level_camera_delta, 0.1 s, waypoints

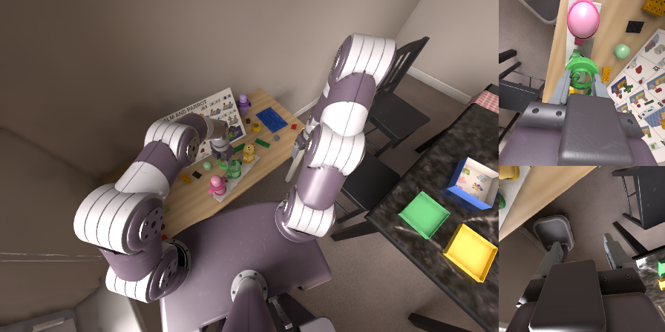R 239 688 430, 0 100 0, 95 0 32, 80. L -114 727 411, -1 100 -1, -77 0 64, 41. Base. Camera 936, 0 89 46, 100 0 0

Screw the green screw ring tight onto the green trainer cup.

R499500500500500500500 L513507499500494499490 B500500500
